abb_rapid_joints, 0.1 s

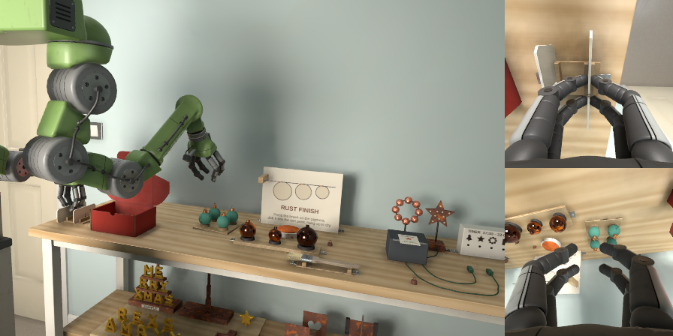R joints 18 -23 79 76 138 129 37, 531 -327 247, 49 -8 -87, 17 99 0, 31, tips 18 -24 146, 18 24 147, -18 24 147, -18 -23 147. L joints 8 5 48 51 132 132 34, 554 268 51, 0 0 -100, -1 100 0, 0, tips 18 8 147, 18 -8 147, -18 -8 147, -18 8 147. Torso joints 735. Base. Camera -642 -819 477, 95 28 -16, 29 -96 5
T_ROB_R: MoveAbsJ [18.5,-22.9,79.5,76.3,137.8,129.5,36.9], vmax, fine, tool0;
T_ROB_R: g_MoveTo 31.1;
T_ROB_R: Set_thumb [18.4,-23.6,146.4];
T_ROB_R: Set_index [18.4,23.5,146.5];
T_ROB_R: Set_middle [-18.4,23.5,146.5];
T_ROB_R: Set_ring [-18.4,-23.3,146.5];
T_ROB_L: MoveAbsJ [8.5,5.5,48.0,51.0,132.0,131.6,34.0], vmax, fine, tool0;
T_ROB_L: g_MoveTo 0.3;
T_ROB_L: Set_thumb [18.4,8.2,147.1];
T_ROB_L: Set_index [18.4,-8.0,147.1];
T_ROB_L: Set_middle [-18.4,-8.2,147.2];
T_ROB_L: Set_ring [-18.4,8.1,147.2];
Set_torso [735.2];
Set_base [0.0,0.0,0.0];

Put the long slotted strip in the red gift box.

T_ROB_R: g_MoveTo 31.6;
T_ROB_R: Set_thumb [18.4,-23.5,146.4];
T_ROB_R: Set_index [18.4,23.9,146.6];
T_ROB_R: Set_middle [-18.4,23.9,146.6];
T_ROB_R: Set_ring [-18.4,-23.7,146.6];
T_ROB_L: MoveAbsJ [8.4,5.5,48.2,50.9,131.8,131.9,33.9], vmax, fine, tool0;
T_ROB_L: g_MoveTo 0.4;
T_ROB_L: Set_thumb [18.4,3.2,144.1];
T_ROB_L: Set_index [18.4,2.0,143.1];
T_ROB_L: Set_middle [-18.4,1.8,143.2];
T_ROB_L: Set_ring [-18.4,-1.9,143.2];
